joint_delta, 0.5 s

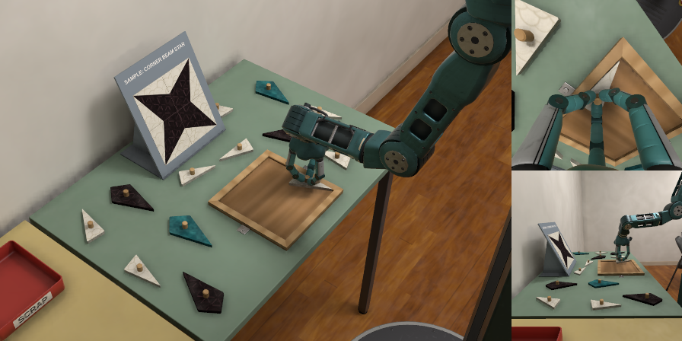R joints 19 11 74 -40 -80 -95, 405 -184 29, 0 0 -100, 15 99 0, 8, tips 0 -10 151, 11 7 152, -11 7 151. Torso joints 812. Base. Camera 134 1075 1290, 22 -68 -69, -95 -31 0

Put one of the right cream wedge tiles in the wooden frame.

R501500498500501500518t500488500i509505501m491505501 B500500500
